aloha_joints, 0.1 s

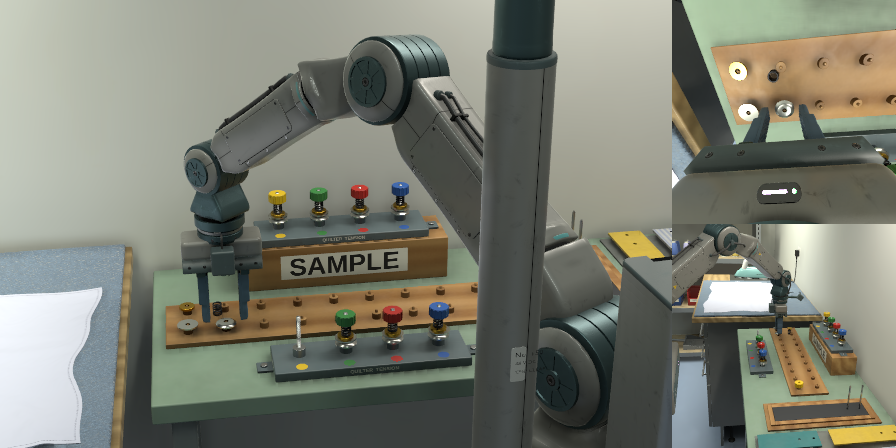R joints -24 48 12 79 -10 54 42, 583 315 39, 0 0 -100, -8 -100 0, 42. Torso joints 508. Base. Camera -845 465 791, 90 -20 -40, -22 -97 -2
[-0.414, 0.835, 0.207, 1.377, -0.183, 0.948, 0.738, 0.38, 0.508, 0.000, 0.000, 0.000]

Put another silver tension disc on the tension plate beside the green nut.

[-0.415, 0.850, 0.203, 1.381, -0.185, 0.928, 0.738, 0.38, 0.508, 0.000, 0.000, 0.000]
